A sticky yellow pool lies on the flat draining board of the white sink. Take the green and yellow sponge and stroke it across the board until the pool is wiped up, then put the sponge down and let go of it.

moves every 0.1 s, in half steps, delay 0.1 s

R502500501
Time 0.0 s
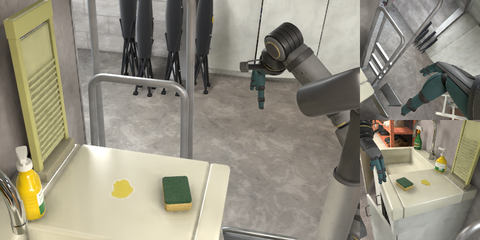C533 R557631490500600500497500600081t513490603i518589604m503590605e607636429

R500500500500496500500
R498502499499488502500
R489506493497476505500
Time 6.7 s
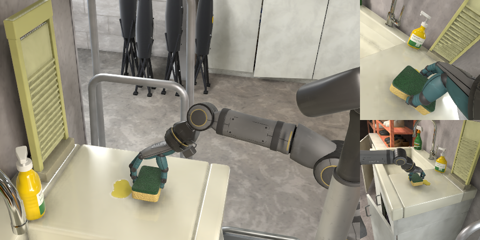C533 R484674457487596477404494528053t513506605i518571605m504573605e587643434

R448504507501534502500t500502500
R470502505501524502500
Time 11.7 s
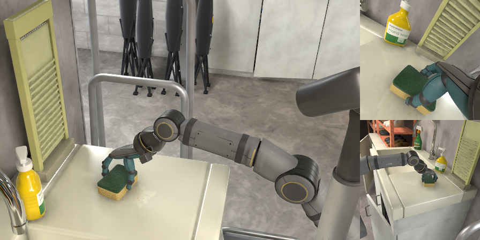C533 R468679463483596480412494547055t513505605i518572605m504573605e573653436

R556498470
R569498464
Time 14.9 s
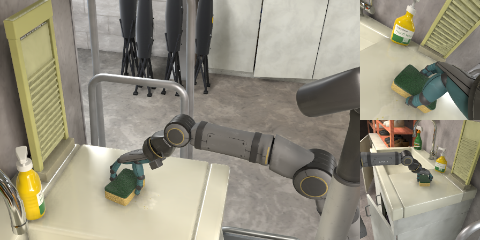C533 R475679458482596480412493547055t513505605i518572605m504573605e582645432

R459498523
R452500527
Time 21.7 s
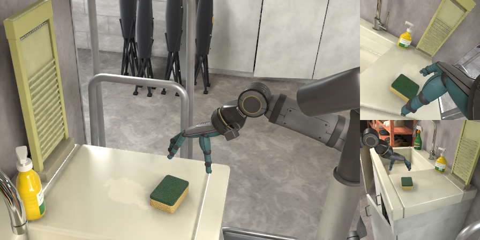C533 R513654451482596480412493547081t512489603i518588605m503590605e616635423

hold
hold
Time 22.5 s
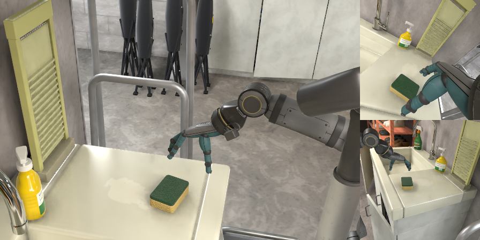C533 R513654451482596480412493547081t512489603i518588605m503590605e616635423

hold
hold
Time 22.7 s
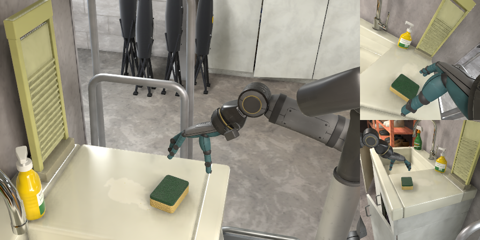C533 R513654451482596480412493547081t512489603i518588605m503590605e616635423

hold
hold
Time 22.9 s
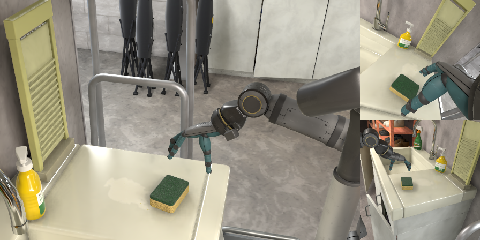C533 R513654451482596480412493547081t512489603i518588605m503590605e616635423

hold
hold
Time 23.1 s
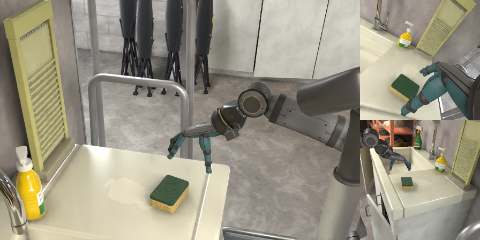C533 R513654451482596480412493547081t512489603i518588605m503590605e616635423

hold
hold
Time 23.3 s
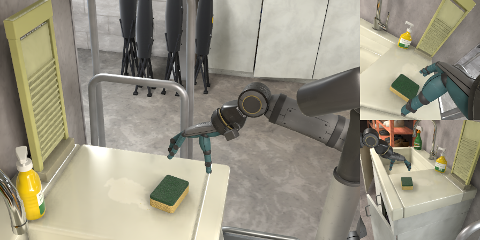C533 R513654451482596480412493547081t512489603i518588605m503590605e616635423

hold
hold
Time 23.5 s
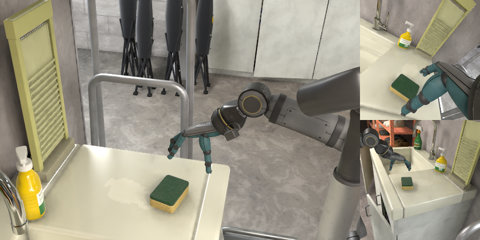C533 R513654451482596480412493547081t512489603i518588605m503590605e616635423

hold
hold
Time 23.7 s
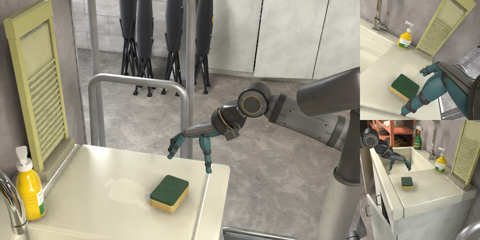C533 R513654451482596480412493547081t512489603i518588605m503590605e616635423

hold
hold
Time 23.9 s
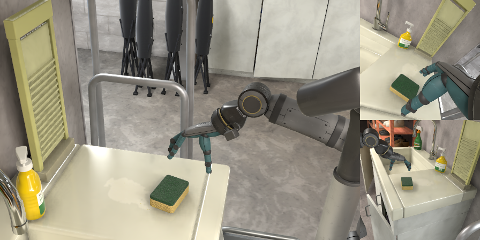C533 R513654451482596480412493547081t512489603i518588605m503590605e616635423

hold
hold
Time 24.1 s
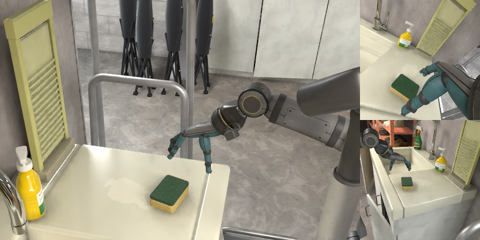C533 R513654451482596480412493547081t512489603i518588605m503590605e616635423

hold
hold
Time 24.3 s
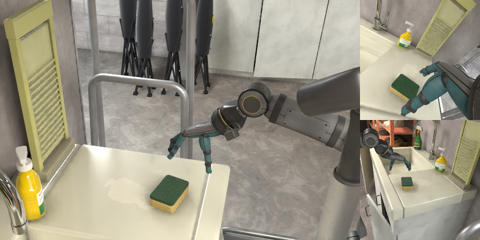C533 R513654451482596480412493547081t512489603i518588605m503590605e616635423

done
